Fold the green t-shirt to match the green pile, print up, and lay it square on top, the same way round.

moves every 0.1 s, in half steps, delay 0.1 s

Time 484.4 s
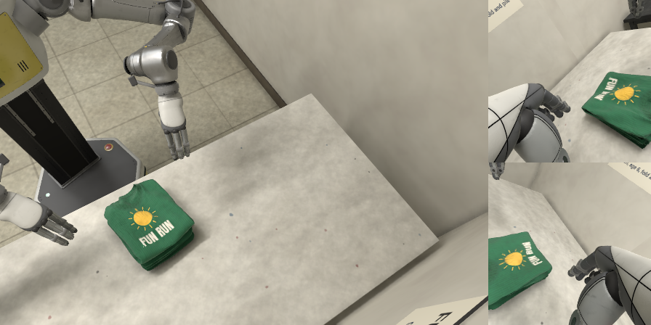C562 R377729319506600497591493460104t509490633i525609636m507612635r488613631e271675289 L450729386502600493473507596104t509510633i525388635m507387635r488387631e446710497

done
